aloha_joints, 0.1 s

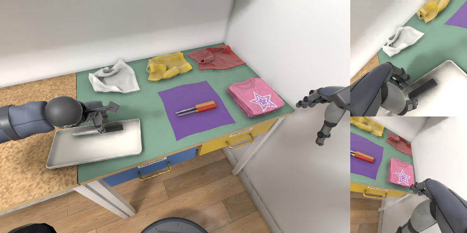R joints 20 82 -5 138 -112 82 -131, 414 -319 995, 0 0 -100, 100 0 0, 96, tips 15 -12 123, 21 106 124, 4 106 125, -13 107 122, -28 104 102. L joints 65 73 -83 131 36 -75 82, 454 294 851, 0 0 -100, -96 -27 0, 31, tips 15 -23 124, 21 -69 125, 4 -70 125, -12 -71 122, -28 -71 110. Torso joints 641. Base. Head 5 52. Camera 125 7 1346, 61 5 -79, 9 -100 0
[1.129, 1.270, -1.444, 2.291, 0.636, -1.302, 1.439, 0.33, 0.015, -0.023, 0.124, 0.021, -0.069, 0.125, 0.004, -0.070, 0.125, -0.012, -0.071, 0.122, -0.028, -0.071, 0.110, 0.352, 1.426, -0.085, 2.407, -1.951, 1.425, -2.293, 1.00, 0.015, -0.012, 0.123, 0.021, 0.106, 0.124, 0.004, 0.106, 0.125, -0.013, 0.107, 0.122, -0.028, 0.104, 0.102, 0.641, 0.000, 0.000, 0.000, 0.086, 0.906]

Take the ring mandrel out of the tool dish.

[1.112, 1.263, -1.452, 2.278, 0.613, -1.292, 1.454, 0.25, 0.015, -0.027, 0.124, 0.021, -0.066, 0.125, 0.004, -0.066, 0.125, -0.012, -0.067, 0.122, -0.028, -0.069, 0.110, 0.353, 1.425, -0.086, 2.407, -1.951, 1.426, -2.293, 1.00, 0.015, -0.012, 0.123, 0.021, 0.106, 0.124, 0.004, 0.106, 0.125, -0.013, 0.107, 0.122, -0.028, 0.104, 0.102, 0.641, 0.000, 0.000, 0.000, 0.085, 0.906]
